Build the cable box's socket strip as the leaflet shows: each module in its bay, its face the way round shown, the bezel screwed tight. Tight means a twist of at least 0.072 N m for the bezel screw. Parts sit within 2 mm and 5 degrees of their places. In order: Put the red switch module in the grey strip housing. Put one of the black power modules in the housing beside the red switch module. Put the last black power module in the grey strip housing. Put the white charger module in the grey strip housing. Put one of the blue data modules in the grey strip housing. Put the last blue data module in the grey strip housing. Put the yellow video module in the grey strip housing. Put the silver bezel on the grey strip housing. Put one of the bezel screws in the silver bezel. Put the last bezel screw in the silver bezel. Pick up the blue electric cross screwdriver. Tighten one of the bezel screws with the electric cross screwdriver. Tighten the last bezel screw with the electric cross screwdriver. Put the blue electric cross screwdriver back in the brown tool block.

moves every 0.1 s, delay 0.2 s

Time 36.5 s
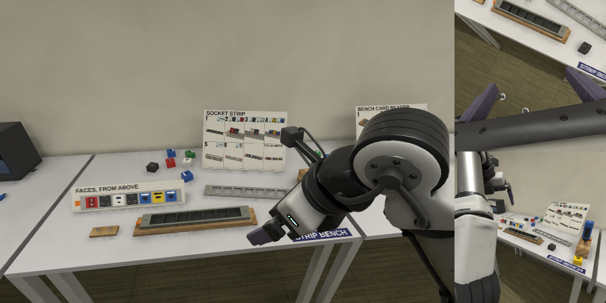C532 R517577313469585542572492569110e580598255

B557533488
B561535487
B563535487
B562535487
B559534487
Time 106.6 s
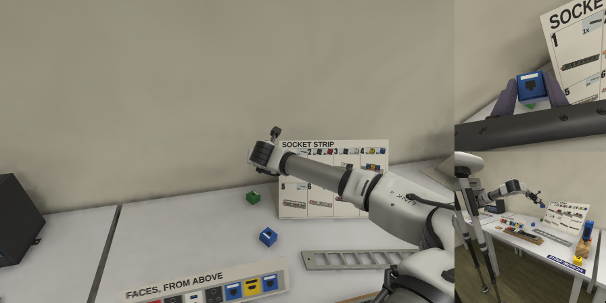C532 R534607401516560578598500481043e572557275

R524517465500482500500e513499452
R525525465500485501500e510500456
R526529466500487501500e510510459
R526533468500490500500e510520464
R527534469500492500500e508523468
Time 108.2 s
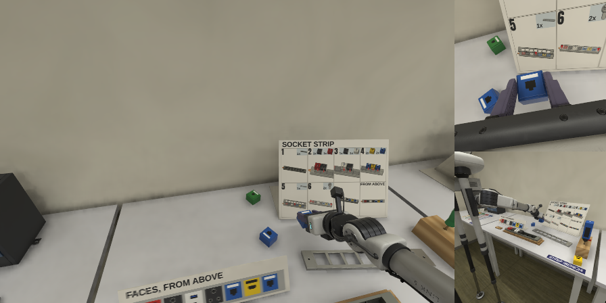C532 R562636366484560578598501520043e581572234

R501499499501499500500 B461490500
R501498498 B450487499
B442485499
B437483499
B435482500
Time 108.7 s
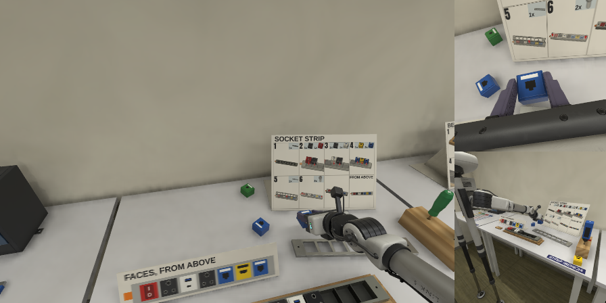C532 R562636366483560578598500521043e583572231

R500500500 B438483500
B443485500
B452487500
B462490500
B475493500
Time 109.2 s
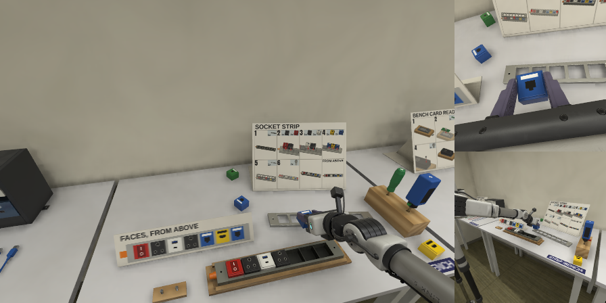C532 R562636366483560578598500521043e582573232

B488497499
hold
hold
hold
hold
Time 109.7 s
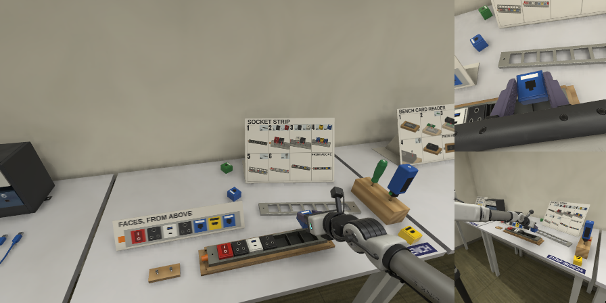C532 R562636366483560578598500521043e581573234

hold
hold
hold
R503502495
R507505490
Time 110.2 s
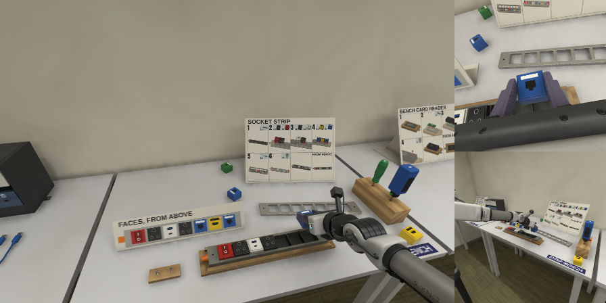C532 R562636366483560578598500521043e581573234

R509508490500501500500
R507508493
R504505496
R502502498
hold
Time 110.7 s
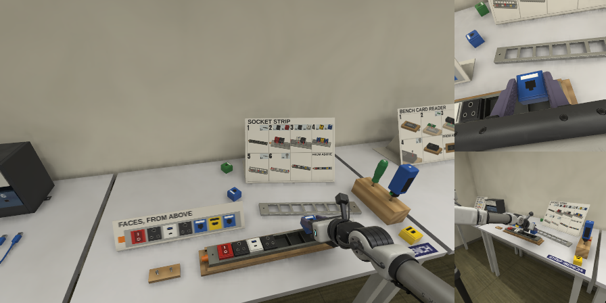C532 R565639362484560578598500520043e581575230

hold
R501506498500500499500
R502511495
R501515496
R501515498
R500511500
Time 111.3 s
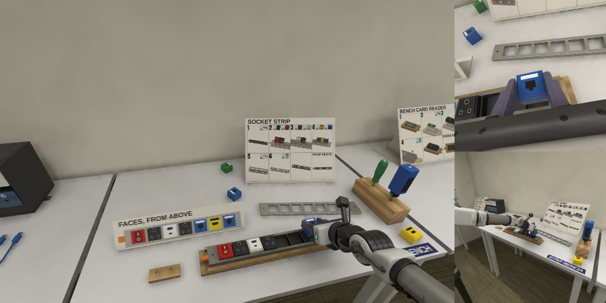C532 R566642361485560578598499520043e581577229

hold
hold
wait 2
R500500499
R500502499
R500504499
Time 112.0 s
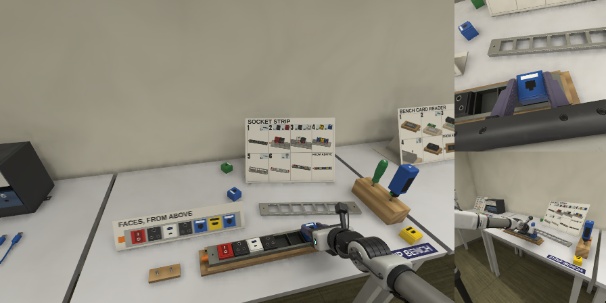C532 R566645361484560578598499520043e581578230

R500506500
R500506500
R499507500
R499506500
R500506500
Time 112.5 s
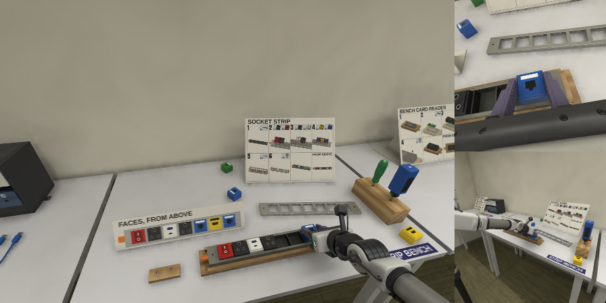C532 R566647360484560578598499520043e581579230

R500506500
R500506500
R500504500
hold
hold
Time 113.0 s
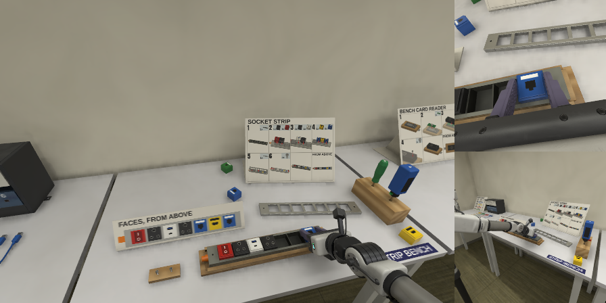C532 R565651360484560578598499520043e581581230

R500500500501500500515
hold
R500500500500500500500
R500500500
hold
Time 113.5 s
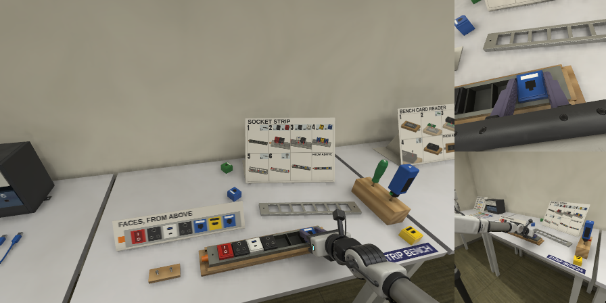C532 R565651360484560579598499520043e581581230

hold
hold
hold
R500488500
R498477502500500500510
R487472514498497499500
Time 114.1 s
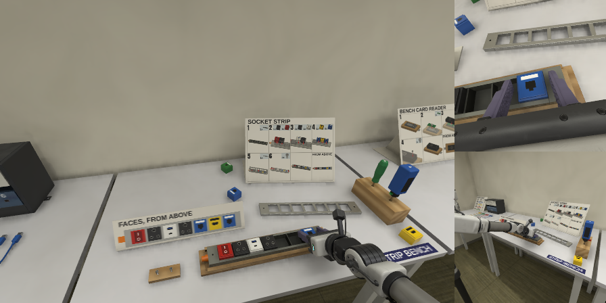C532 R565650360484560579598499520058e581581230

R474475527495493499500
R466480537493490498500
R464486540492490498500
R464492541491489497500
R464498541490489496500
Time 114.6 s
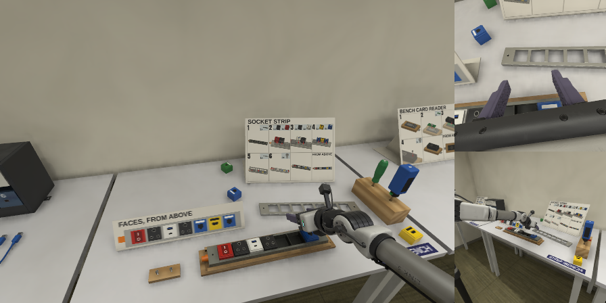C532 R554638374477567571595499531068e581573246

R463504539489489495500
R462507538489489494500
R461509536489490494500
R459510534489491494500
R457510532490492494500
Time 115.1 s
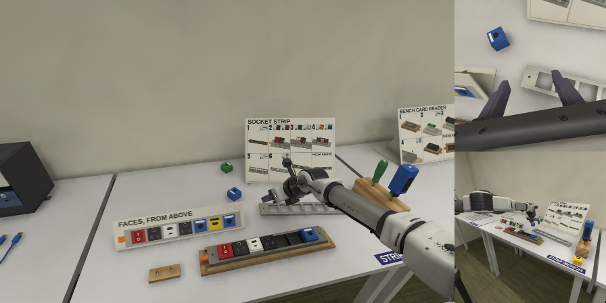C532 R535640394471581552587499549068e574573278

R456509531491492493500
R456509529491492493500
R457508527491493493500
R466507521492494494500
R477504513494495494500
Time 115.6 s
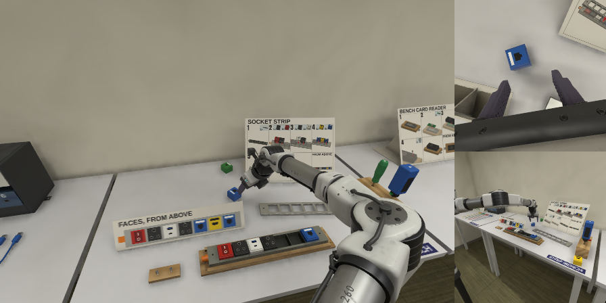C532 R513644410475591533579500561068e556574305

R489501506497497496500
hold
R501500500500500500500
hold
hold
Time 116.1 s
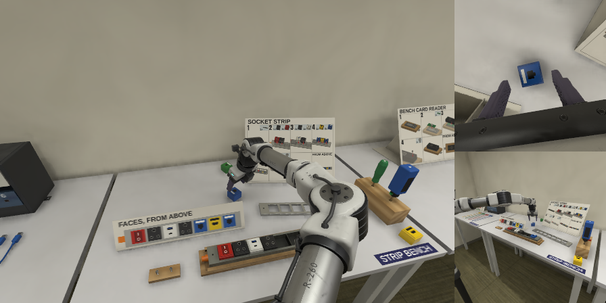C532 R507645413478594526576499565068e547575313

R496512504500499500500
R494523506
R494528505500499501500
R499522502
R500513500
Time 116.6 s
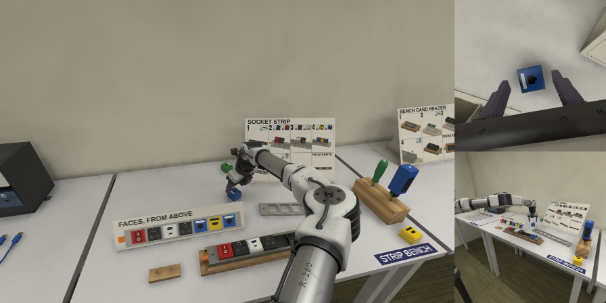C532 R505653415478594526575500566068e545579315

hold
hold
R500500500500500500460
R500499500500500500460
R500499500500500500460
R500500500
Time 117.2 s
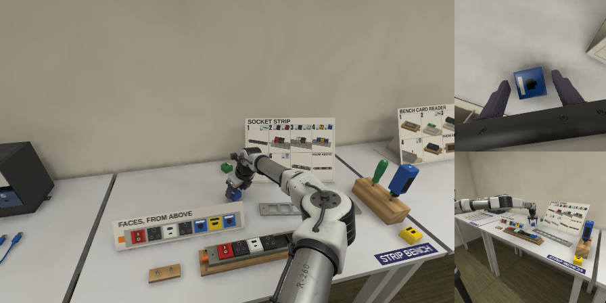C532 R505656415477594526575500566068e545581315

R500500500500500500460
R500500500500500500460
R500500500500500500490
R500500500500500500490
R500500500500500500490
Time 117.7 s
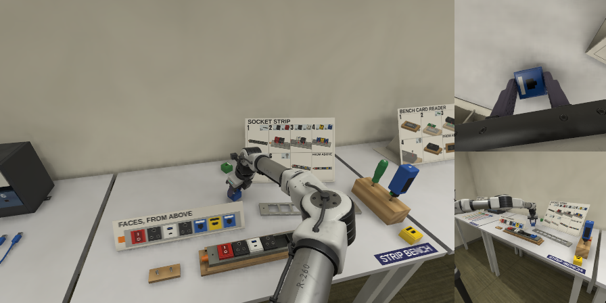C532 R505656415477594526575500566043e545581315

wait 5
R500491500
R501482499500501500500
R508481496500507500500
R515488492500514500500
R523492488500519500500
R526491485500519500500
R529489482500519500500
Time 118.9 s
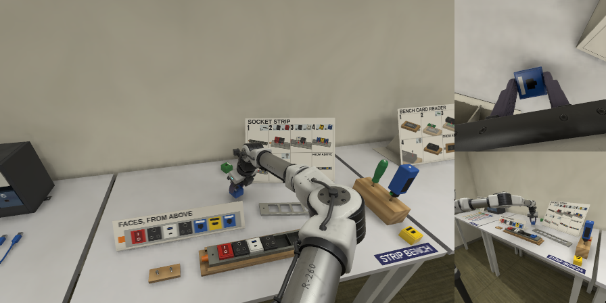C532 R509650413481594529583500556043e550574311

R530489481499519500500
R529490481499519500500
R528491481500519500500
R526491481500519499500
R524492482500519500500
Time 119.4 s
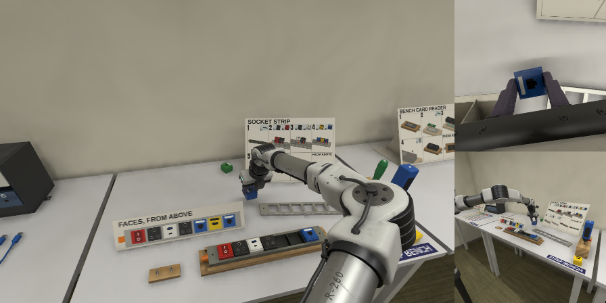C532 R523645404491594534597500525043e558563300

R521493483499519500500e506485486
R519494484499519500500e508492486
R517494484500519499500e510498486
R516495484500519500500e511501486
R514496484500519500500e510503488
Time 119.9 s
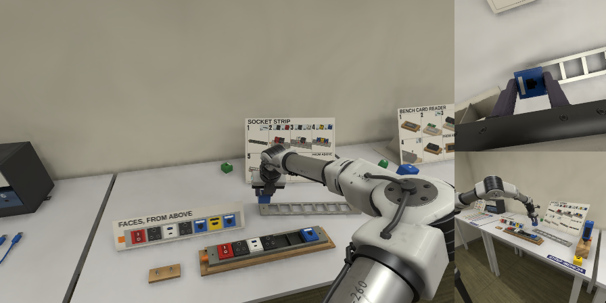C532 R534641395503594534600500491043e562557292

R512497484500519500500e508503490
R510498484500519500500e506500491
R509498483500519500500e505500492
R508498483500519500500e506503492
R507499482500519500500e504500493
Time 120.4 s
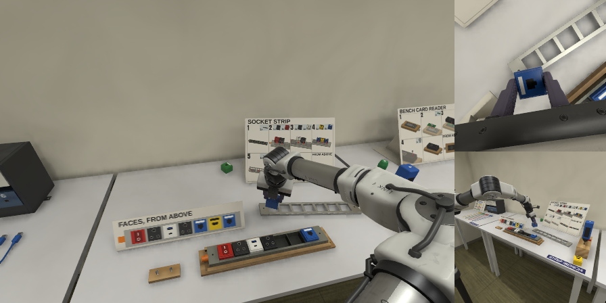C532 R541639386514594532591501459043e566557287

R506499481499519500500e502496494
R505499480499519499500e504500494
R503500478499519499500e507507493
R502500477500519500500e506504492
R502501476500519500500
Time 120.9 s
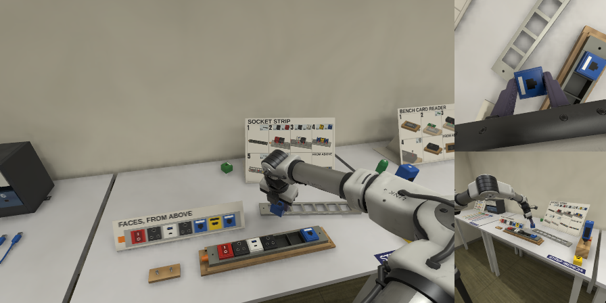C532 R544639377524594525572500431043e568558283

R501501475500519500500
R500501473500519500500
R500501473500519500500e505502491
R499502473499519500500e507511493
R498502475499518500500e506510494
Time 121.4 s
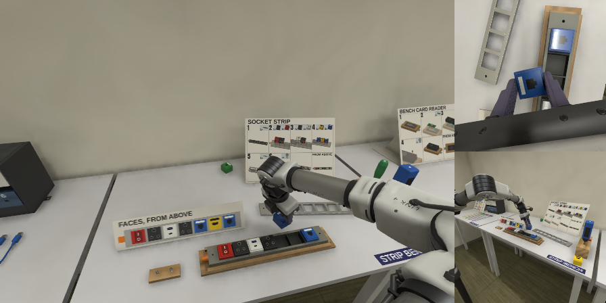C532 R544639364531594517545501411043e570557278

R498502481500515500500
R499501488500511500500
R500500494
R500500498499502500500
hold
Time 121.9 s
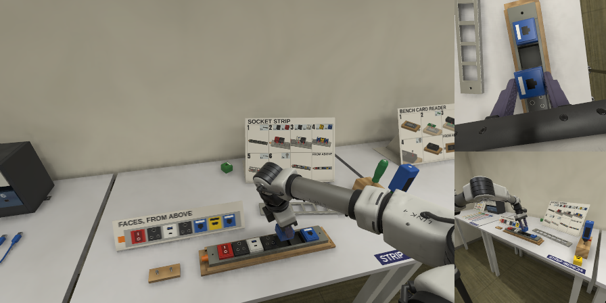C532 R543640354534594508521501402043e571559277

hold
R499508501
R499515502500501500500
R499517502
R500513501
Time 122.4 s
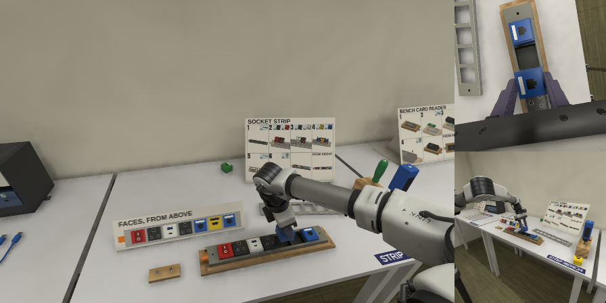C532 R543642354534594507520500402043e571561278

R500507500
hold
hold
hold
R500501499499499500500
hold
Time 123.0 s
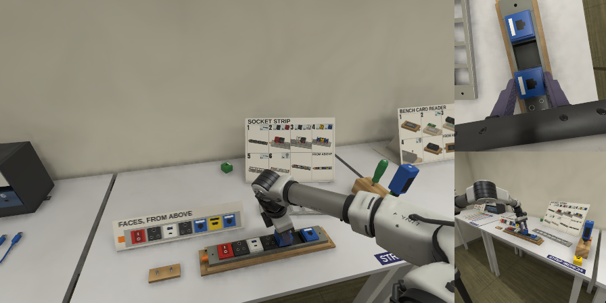C532 R543646354534594507519500402043e571562279

R500503499
R500505500
R500506500
R500506500
R500506499
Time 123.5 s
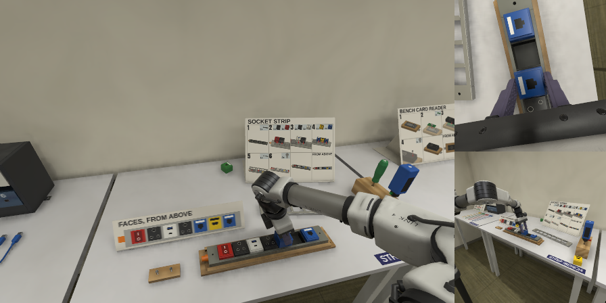C532 R543648354534594506520499402043e571563279

R500506499
R500506499
R500507500
R500507500
hold
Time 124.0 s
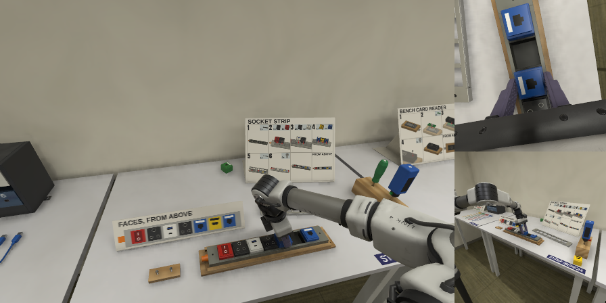C532 R543651354534594506520499402043e572565280

hold
hold
R500500499499500500515
hold
hold
R500500500500500500500
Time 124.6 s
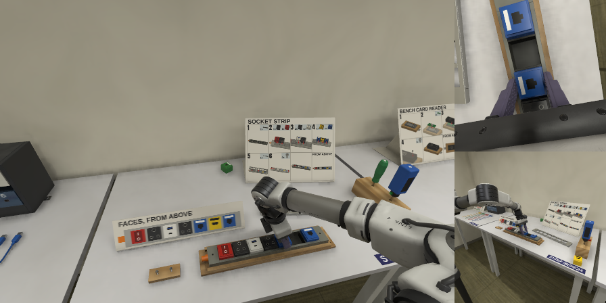C532 R543652354534594506520499402043e572566280

hold
hold
R500500500
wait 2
R500488500
R503477500500500499503
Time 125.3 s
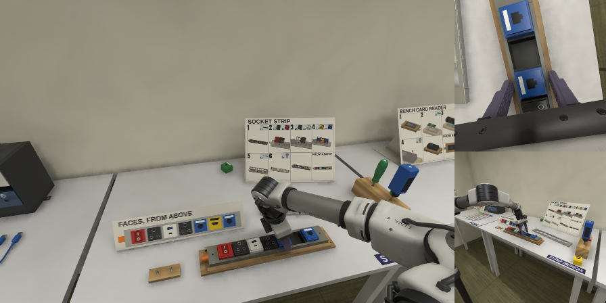C532 R543652354534594506520499402058e572566280

R519472501501499496500
R537475502502498492500
R550480502503498490496
R553483502502497491500
R554487502502498492500e509501478
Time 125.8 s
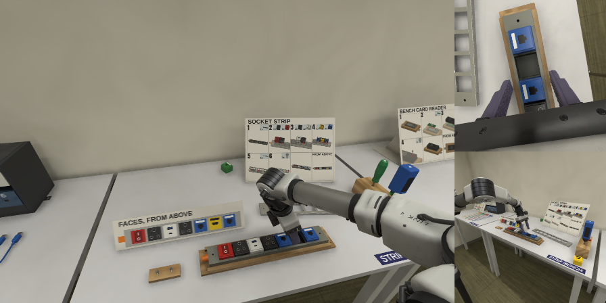C532 R553641355541591508522499402061e572558274

R554489502502498492506e511511479
R555494502503498492500e509510482
R555496502502498492500e506504484
R555499502502498492500e505502485
R554501502502498492500
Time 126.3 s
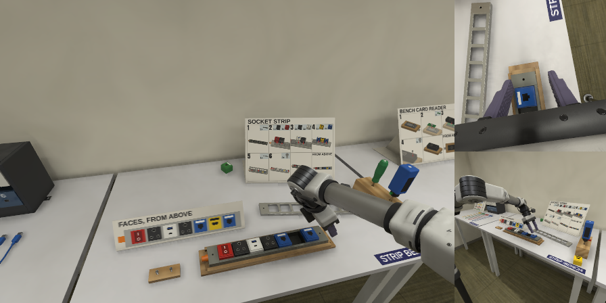C532 R580636355553584513525499403057e576560264

R554503502503498493500
R554505503503497493500
R554507503503497493500
R553508504503498493500
R553508505503498493500
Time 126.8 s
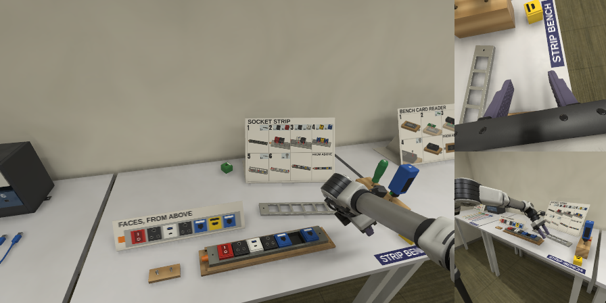C532 R608637356562576518529499404057e578564259

R553509506503498493500
R552509508503497493500
R551510510503497493500
R551509513503497493500e499519513
R549508515503497492500e498521519
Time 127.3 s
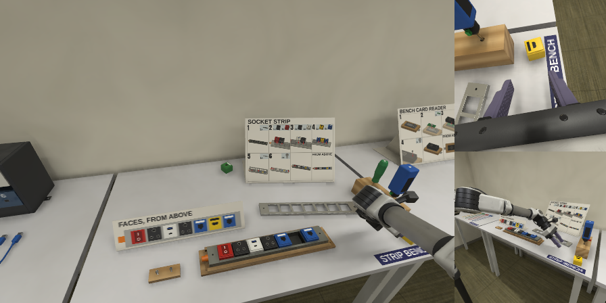C532 R635641359570568524533499406057e580573261

R540505516503497493500e496517518
R528503513502498495500
R515502508
hold
R500500501501500500500
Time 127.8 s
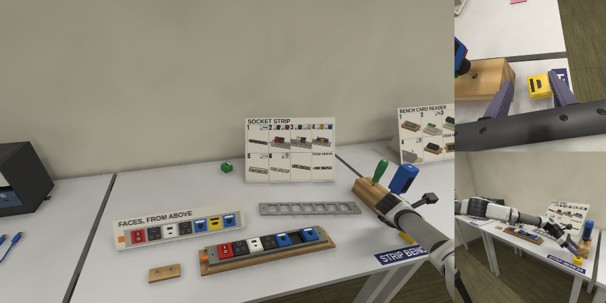C532 R656644365575559529536499407057e578580269

hold
hold
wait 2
R500500501
hold
hold
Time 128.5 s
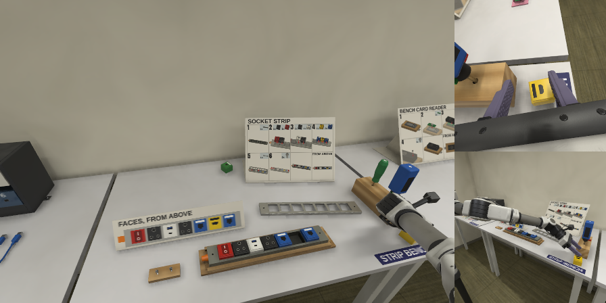C532 R656644365576559529536500407057e578580269

hold
R502504497
R504507494500499500500
R505509492
R504508493
R502513496
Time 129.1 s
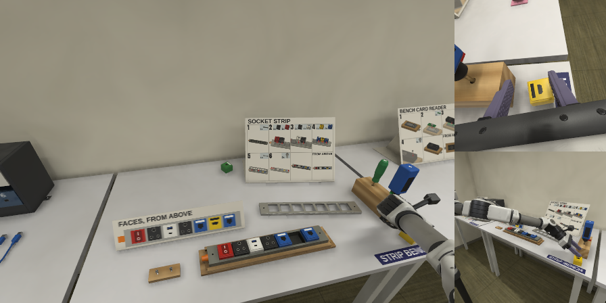C532 R657646364575559530537500407057e579581267

R501519499
R500519500
R500514500
R500506500
hold
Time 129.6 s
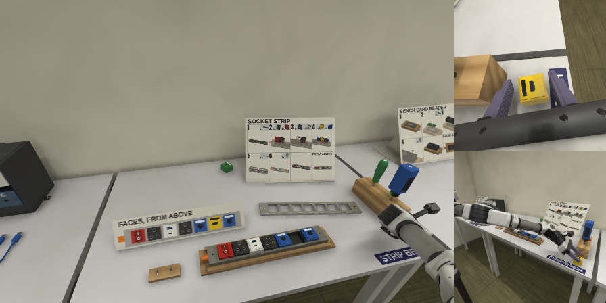C532 R658653362575559530537500407057e578586268

hold
R500500500500500500460
R500500500500500500460
R500500500500500500460
hold
R500500500500500500460
R500500500500500500490
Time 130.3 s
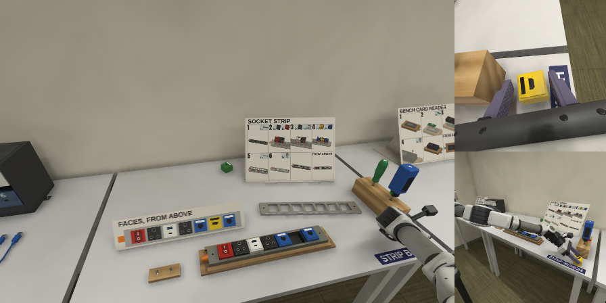C532 R658654363575559530537500407047e578586268

R500500500500500500490
R500500500500500500490
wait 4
R500490500
R497481499
R480480496500504499500
R461486493500508500500
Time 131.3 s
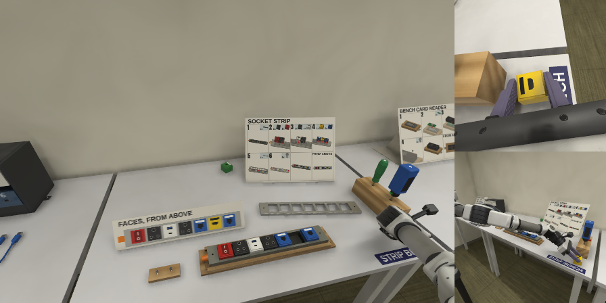C532 R657650362575559530537500407043e579584267

R449490493500509500500e501482495
R448490493500508500500e500483497
R446491494500507500500e499485499
R446491495500506500500e498486502
R446490496500505500500e497486504
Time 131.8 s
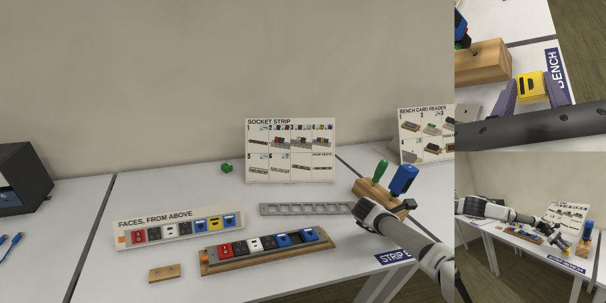C532 R634645359579558521525500403043e579576264

R446490496500504500500
R446490497
R446489498
R446489499
R446490499
